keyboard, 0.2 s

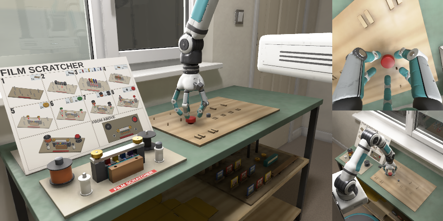R 88 287 907, 0 100 0, -74 0 67, 62, tips 0 -39 147, 37 -12 147, 23 31 147, -23 31 147, -37 -12 147. Base. Camera 1103, -1 29 96, 100 2 0

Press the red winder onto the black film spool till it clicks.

> f2 x1 thumb 0 2 0 index -1 1 0 ring 1 -1 0 little 1 0 0
